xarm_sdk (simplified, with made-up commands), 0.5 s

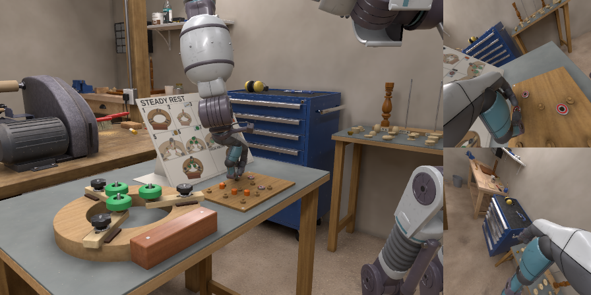R 599 53 573, 0 0 -100, 100 0 0, 119, tips 21 -14 152, 30 130 154, 6 130 155. L 147 564 19, 1 1 -100, -91 42 0, 6, tips 24 -38 133, 27 -73 136, 8 -54 82. Base. Camera -887 663 373, 97 -5 -24, -5 -100 0
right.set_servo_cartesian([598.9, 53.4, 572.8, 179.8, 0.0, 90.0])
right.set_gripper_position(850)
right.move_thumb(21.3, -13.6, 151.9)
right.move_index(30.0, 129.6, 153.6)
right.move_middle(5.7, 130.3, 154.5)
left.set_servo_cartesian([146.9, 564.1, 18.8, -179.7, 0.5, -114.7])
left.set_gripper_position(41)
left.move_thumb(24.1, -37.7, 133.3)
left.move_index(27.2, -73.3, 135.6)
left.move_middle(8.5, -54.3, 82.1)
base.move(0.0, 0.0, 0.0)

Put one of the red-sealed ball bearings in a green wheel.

right.set_servo_cartesian([598.9, 53.4, 573.0, 179.8, 0.0, 90.0])
right.move_middle(5.7, 130.2, 154.5)
left.set_servo_cartesian([140.4, 571.6, 46.9, -179.7, 0.5, -113.2])
left.set_gripper_position(0)
left.move_thumb(25.1, -41.4, 132.0)
left.move_index(27.8, -69.6, 134.0)
left.move_middle(8.5, -55.2, 80.8)
base.move(0.0, 0.1, 0.0)
